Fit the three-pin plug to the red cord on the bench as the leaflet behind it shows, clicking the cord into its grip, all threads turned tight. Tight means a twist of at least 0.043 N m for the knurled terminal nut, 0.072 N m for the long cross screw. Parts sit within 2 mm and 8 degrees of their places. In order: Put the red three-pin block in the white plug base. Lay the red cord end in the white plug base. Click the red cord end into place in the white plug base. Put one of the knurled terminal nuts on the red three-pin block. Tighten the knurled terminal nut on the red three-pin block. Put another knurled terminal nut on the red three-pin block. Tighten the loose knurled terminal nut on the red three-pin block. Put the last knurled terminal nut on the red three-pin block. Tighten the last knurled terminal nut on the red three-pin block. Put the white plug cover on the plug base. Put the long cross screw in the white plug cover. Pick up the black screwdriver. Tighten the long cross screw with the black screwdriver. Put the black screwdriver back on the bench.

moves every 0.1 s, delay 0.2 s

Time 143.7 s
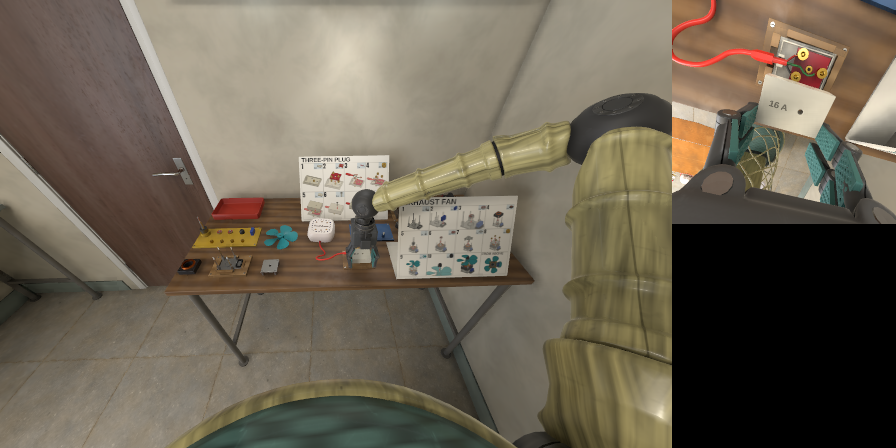C541 R524656379501600490600499504071e616534344

R498505519504500498500
R499508513503499499500
R500509507
R500508502501500500500
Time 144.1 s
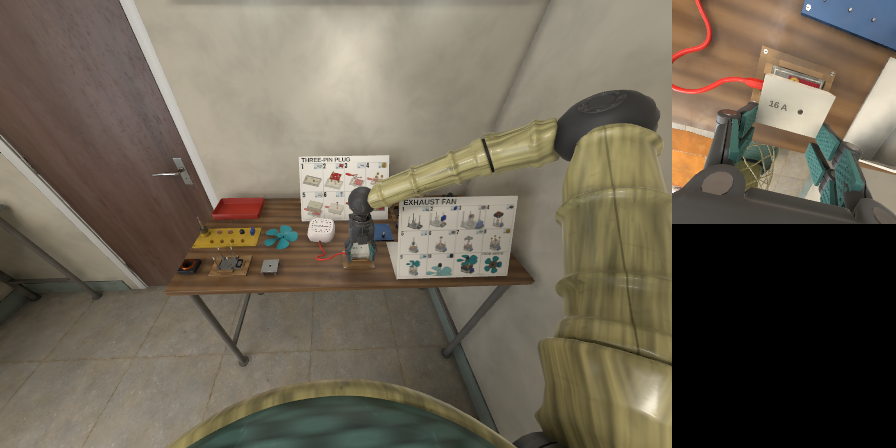C541 R523658387504600495600496504071e612533347

R499506500
R499504499
R499503499
R500502500
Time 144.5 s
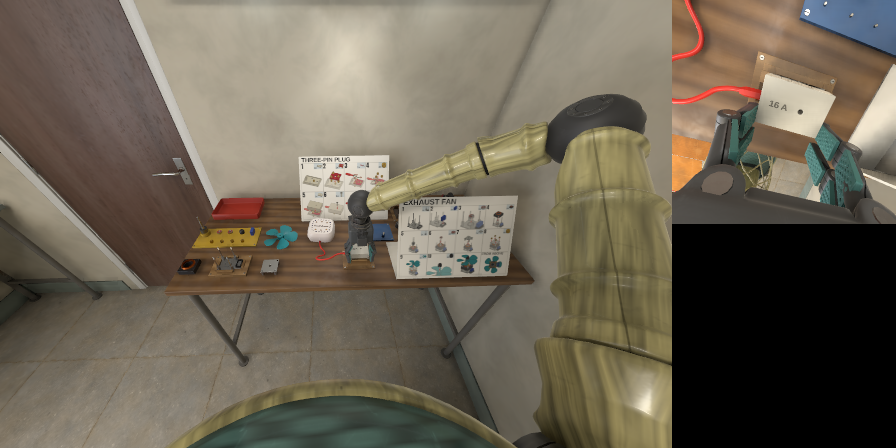C541 R523661389504600497600496504071e610535348

R501501501
R502502503
R503502503
hold
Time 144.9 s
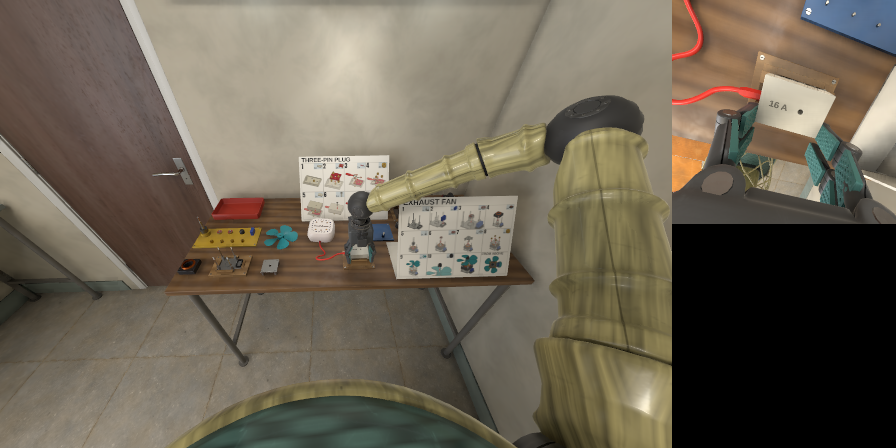C541 R523662389504600497600496504071e610535348

R501501500
R501502499
R501502498
hold
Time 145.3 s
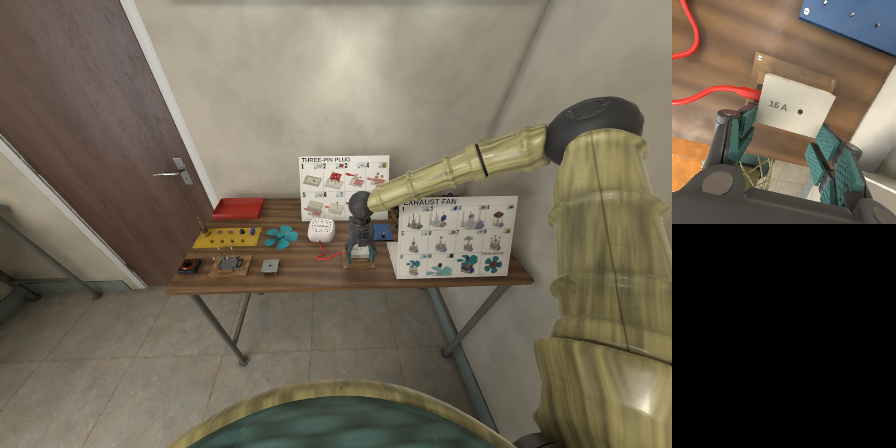C541 R524662389504600497600496504071e611536348

R499502499
R497501501499501501500
R496501501
R497501502499500501500
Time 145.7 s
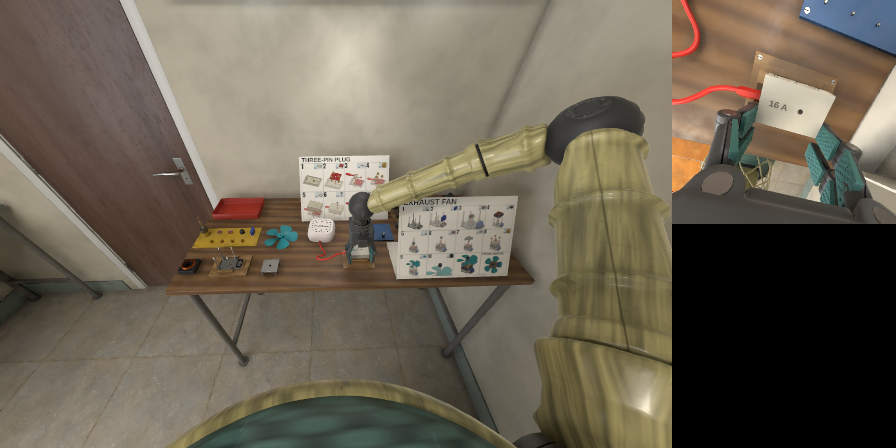C541 R524663389504600497600496504071e610535348

R499501502499500501500
R500501503498500502500
R501501503498500502500
R501502502498500501500
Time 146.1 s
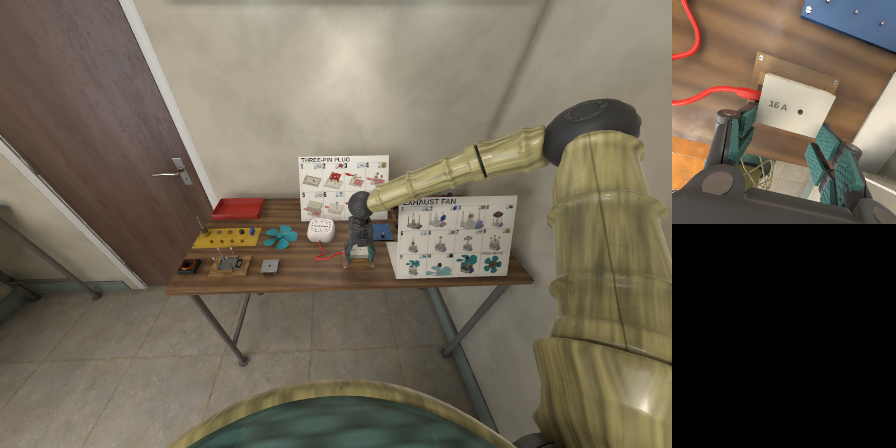C541 R523663389503600496600498504071e611537349

R501502500
R500502499499500500500
R500502498498500500500
R501502497
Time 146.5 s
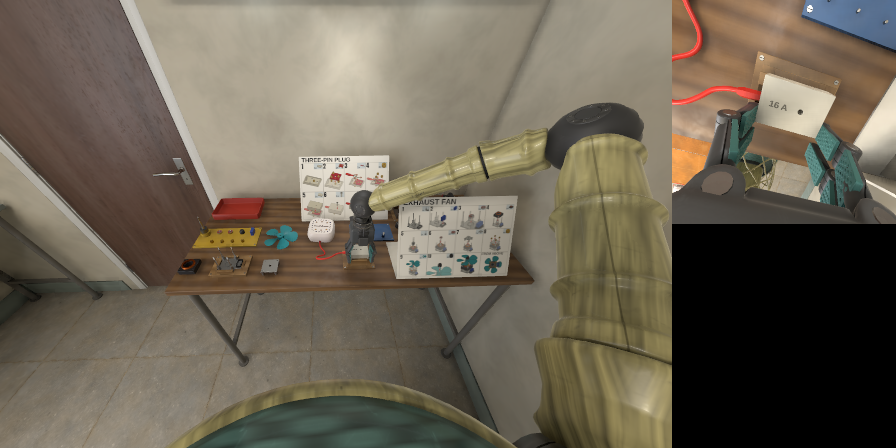C541 R523663389501600494600499504071e612538348

R500502499497500500500
R500502501497500500500
hold
hold
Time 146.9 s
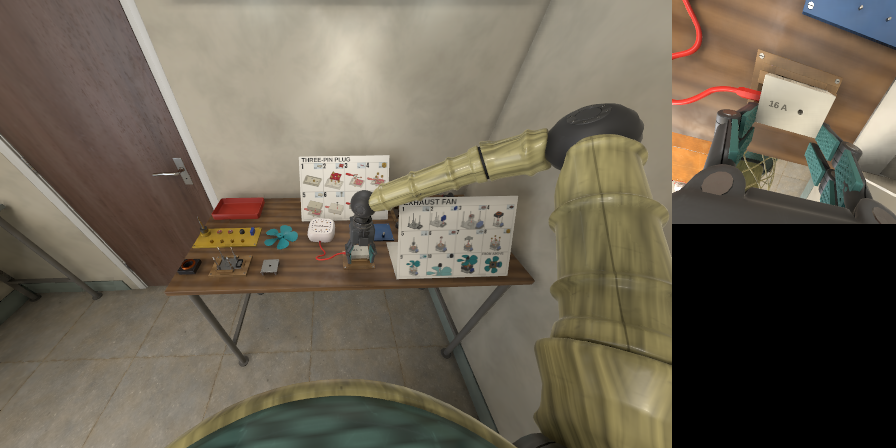C541 R523663389501600492600499504071e613538348

hold
R500502500500500500513
hold
hold
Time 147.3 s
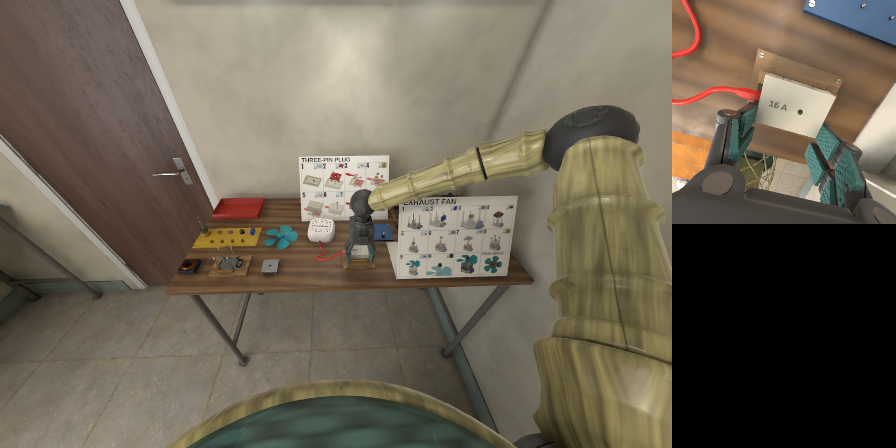C541 R523663389501600490600499504071e612539349

hold
R499497500
R500493500
R500488501e507498496
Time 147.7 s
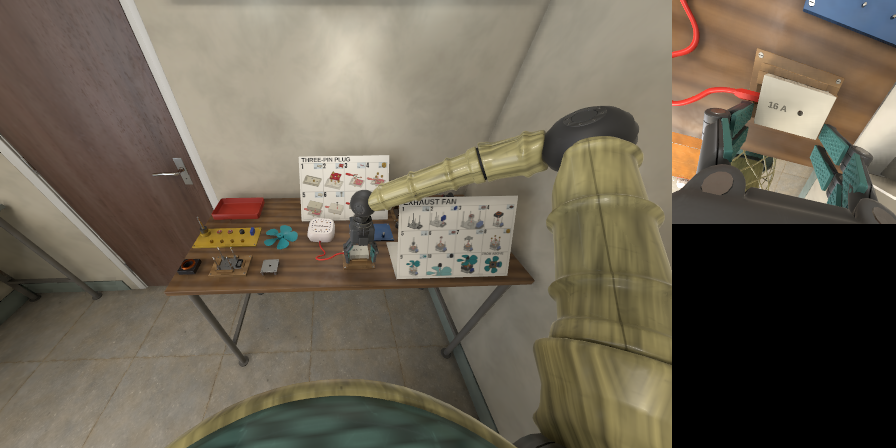C541 R523663389501600490600499505084e612539349

R501481504e507495495
R505480515499500500486
R510486531497500500500
R513493542497501500475
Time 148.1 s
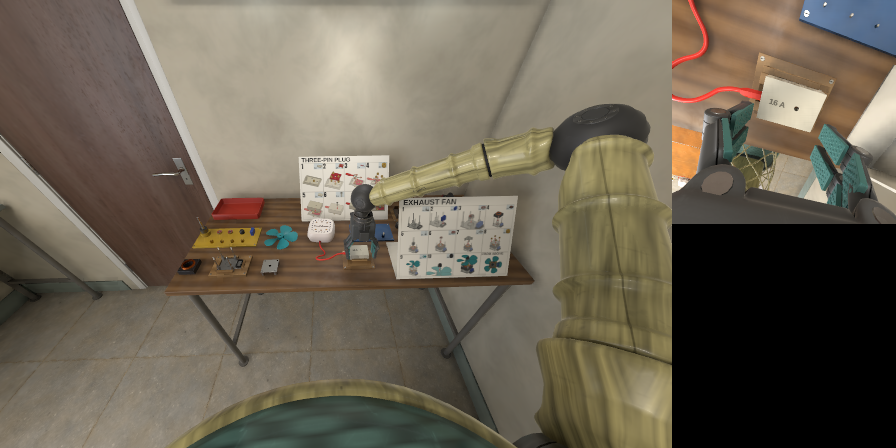C541 R524658391501600490600500504084e614538347

R514496547497500500500
R516496545497500500488
R519496543497500499500
R525497537498500499489
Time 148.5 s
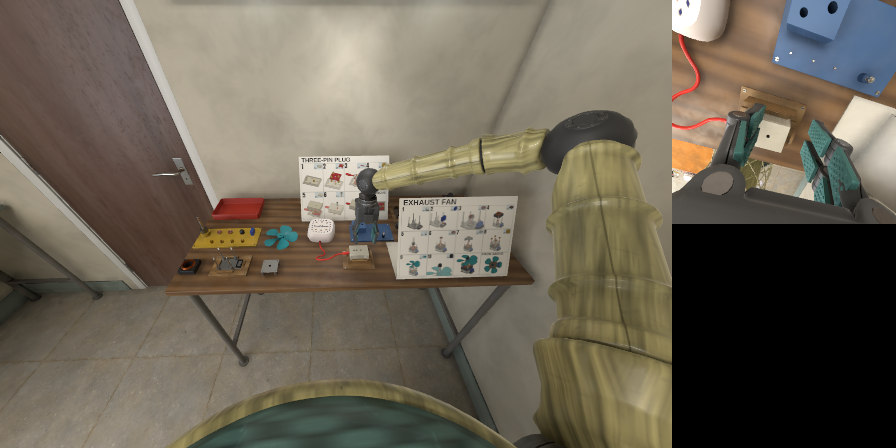C541 R530654408500599485600500504055e613541349

R534500528498500500500
R541503518498500500493
R542506509
R531507503499500500500
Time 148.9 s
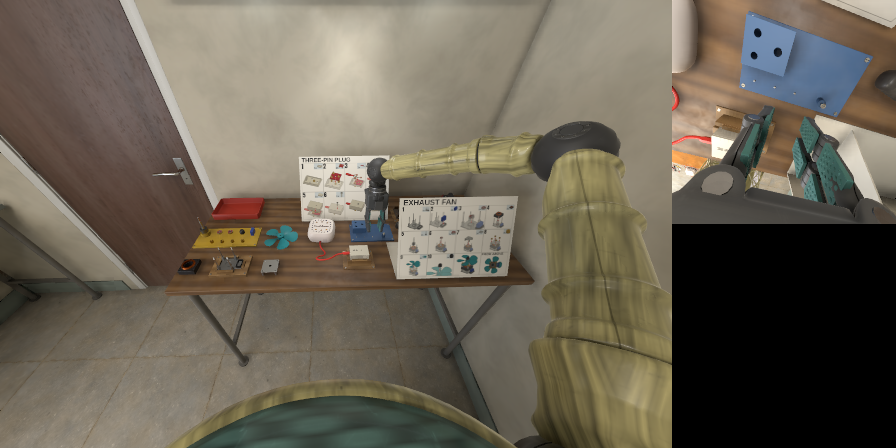C541 R542654423500598481600500504033e613546351

R515508501
R503507500500500499500
hold
hold
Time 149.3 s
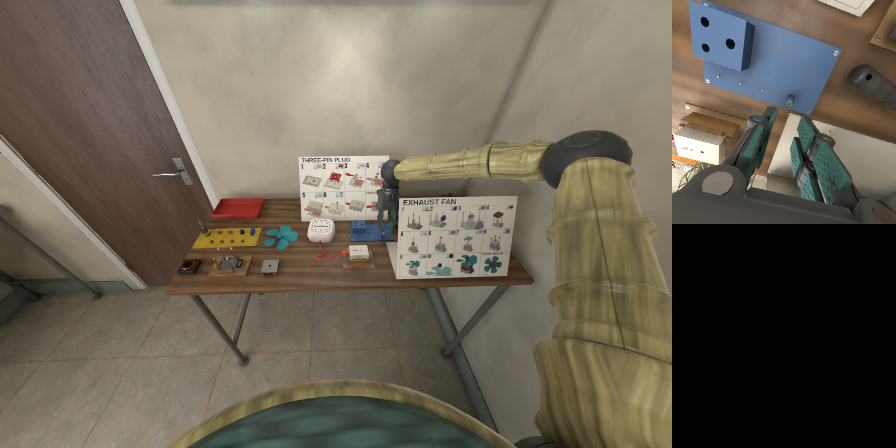C541 R553657424500598479600501504030e618549348

hold
hold
hold
hold
hold
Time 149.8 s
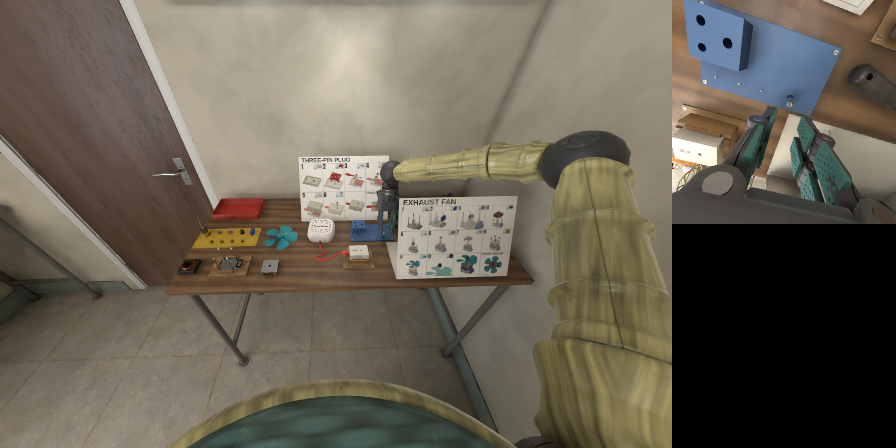C541 R553658424501598479600500504030e618549349

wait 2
R499503500500500500497
R500507499
R500512499500500500492
R500515499500500500491
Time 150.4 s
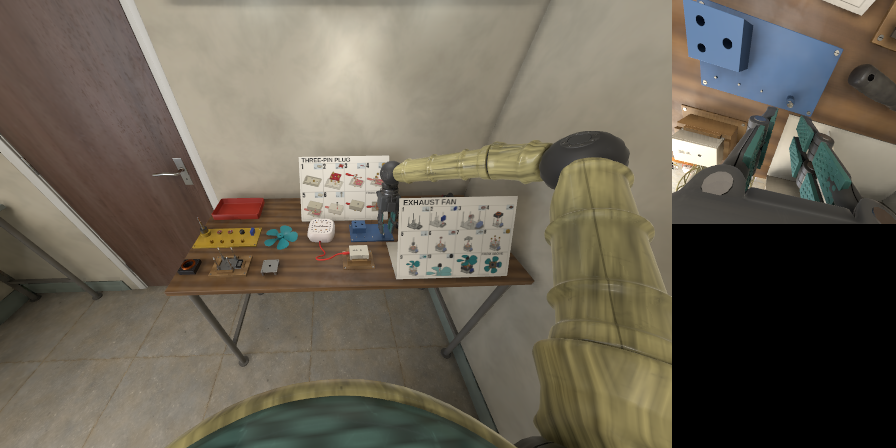C541 R553658424501598479600500504027e618549349

R500516499
R500513499
R499508499
R499504500
